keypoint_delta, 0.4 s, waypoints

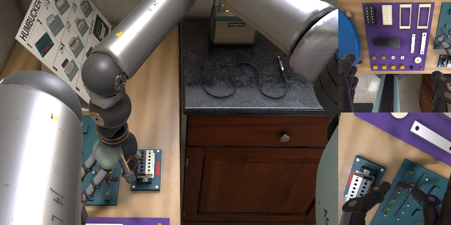R -118 710 433, -4 100 -1, -87 -4 -50, 9, tips 0 -16 144, 23 97 134, 0 11 145, -23 98 133. L -155 513 194, 0 100 0, 10 0 100, 126, tips 0 76 145, 23 -74 147, 0 -74 147, -23 -74 147. Base. Camera 769, 0 75 66, 100 0 0

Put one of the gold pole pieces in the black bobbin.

R480509482507501492490499510t500499501i500506495m500505502r500505496 L500500500500499499500500499 B500500500
